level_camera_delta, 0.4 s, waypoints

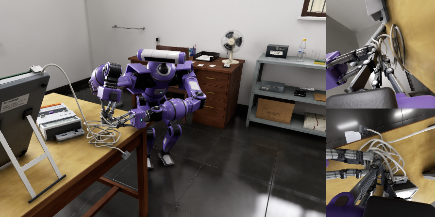R -277 517 1028, -18 95 -27, -82 -29 -50, 6. L -239 543 1044, -83 -2 -55, 5 99 -12, 9. Camera 1376, 0 40 92, 100 -1 0

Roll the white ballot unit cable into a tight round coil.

R502494502490502516501 L501502499500500500496
